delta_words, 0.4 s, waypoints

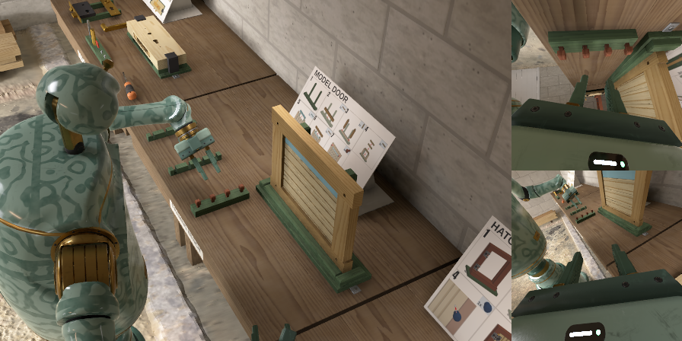R 34 1079 756, -6 34 94, 100 1 6, 54. L -129 1207 1397, 50 67 -54, 86 -31 40, 32. Base. Camera 1323, 0 65 76, 100 0 0

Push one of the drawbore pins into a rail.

R right 0 L left 46 down 32 near 34 tipnear 13 ccw 3 tipleft 14 B500500500
